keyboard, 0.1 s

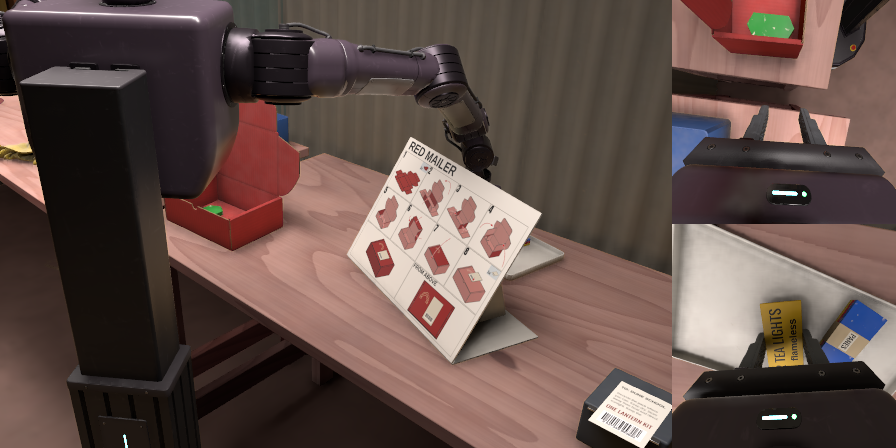R 335 703 1382, 9 99 14, 86 0 -51, 50. L -499 572 1557, 26 94 -23, -66 0 -75, 44. Base. Camera 724, 0 45 89, 100 -1 0

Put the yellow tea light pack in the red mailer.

R> a1 r23 x3
